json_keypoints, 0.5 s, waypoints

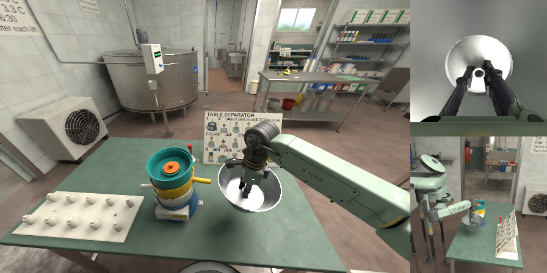R 546 -125 133, 0 0 -100, 99 -17 0, 22. Base. Camera 244 5 588, 81 5 -58, 6 -100 0
{"arm": {"points": [545.5, -124.8, 252.6, 525.3, -121.2, 132.5, 566.3, -128.4, 132.6]}, "base": [0.0, 0.0, 0.000]}

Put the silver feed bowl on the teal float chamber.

{"arm": {"points": [549.6, -55.9, 380.6, 534.9, -53.2, 260.6, 564.2, -58.4, 260.6]}}
